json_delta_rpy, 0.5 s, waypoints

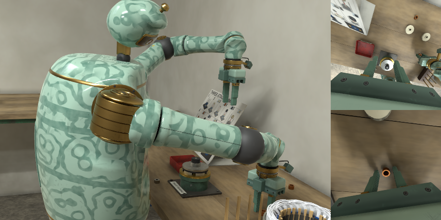R 515 45 865, 1 0 -100, 56 -83 0, 37. L 452 337 1161, 0 0 -100, 32 -95 0, 45. Base. Camera 93 -1068 1412, 8 98 -20, 100 -8 5

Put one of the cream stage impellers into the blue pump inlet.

{"right": {"position": {"x": -0.3, "y": -0.1, "z": 0.7}, "grip": 0.00}, "left": {"position": {"x": 0.0, "y": 0.0, "z": -0.1}}}
